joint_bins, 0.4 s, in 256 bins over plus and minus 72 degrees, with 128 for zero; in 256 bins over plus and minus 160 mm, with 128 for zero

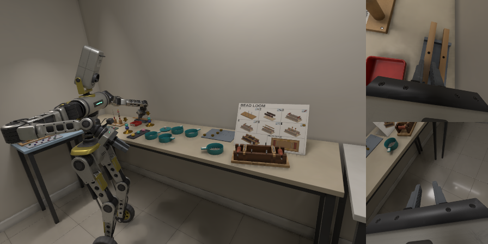R joints 94 99 -97 123 -106 44 19, 439 -396 219, 70 12 -70, 18 -98 0, 29. L joints -46 66 38 70 43 -90 -64, 93 744 49, -51 34 -79, 56 83 0, 17. Torso joints 468. Base. Camera 852 -1193 592, -14 94 -31, 99 11 -11

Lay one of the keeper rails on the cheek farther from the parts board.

128 128 128 128 128 128 128 67 119 126 163 141 120 104 114 0 127 128 128 128
